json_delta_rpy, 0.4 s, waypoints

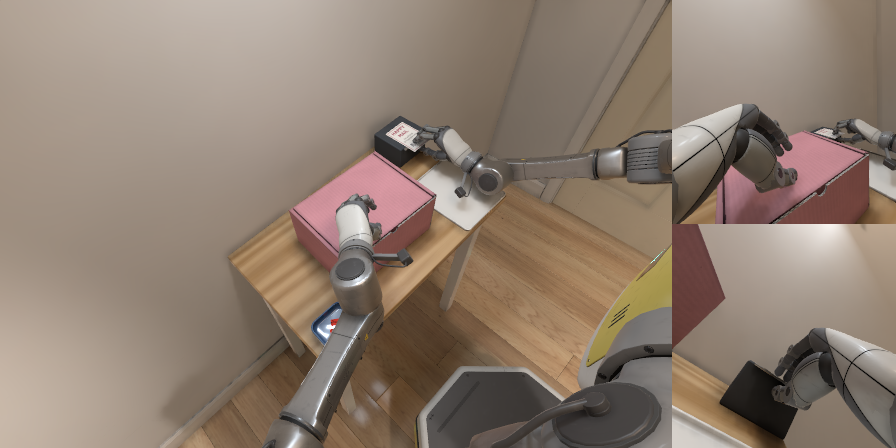R 697 -337 74, 86 0 -50, 50 0 86, 14, tips 16 36 134, 26 66 135, 7 66 135, -11 43 71. L 553 15 194, 21 -64 -74, -84 27 -47, 27, tips 15 -27 134, 25 -70 135, 7 -70 136, -11 -71 131. Base. Camera 201 370 860, 48 -35 -81, -68 -73 -9

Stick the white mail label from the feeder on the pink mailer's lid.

{"right": {"position": {"x": 0.0, "y": 0.1, "z": 0.1}, "rotation": {"roll": -0.2, "pitch": -0.4, "yaw": 0.0}, "grip": 0.06, "thumb": {"thumb_x": 1.5, "thumb_y": 6.8, "thumb_z": 0.0}, "index": {"index_x": 0.0, "index_y": -2.2, "index_z": 0.0}, "middle": {"middle_x": 0.1, "middle_y": -0.6, "middle_z": 0.4}, "ring": {"ring_x": 0.0, "ring_y": 0.0, "ring_z": 0.1}}, "left": {"position": {"x": 0.3, "y": -0.1, "z": -0.2}, "grip": 0.12, "thumb": {"thumb_x": 1.5, "thumb_y": -6.8, "thumb_z": 0.0}, "index": {"index_x": 0.0, "index_y": 8.0, "index_z": 0.0}, "middle": {"middle_x": 0.0, "middle_y": 9.8, "middle_z": 0.0}, "ring": {"ring_x": 0.0, "ring_y": 8.1, "ring_z": 0.0}}, "base": {"forward": 0.2, "left": 0.3, "turn_left": 0.0}}
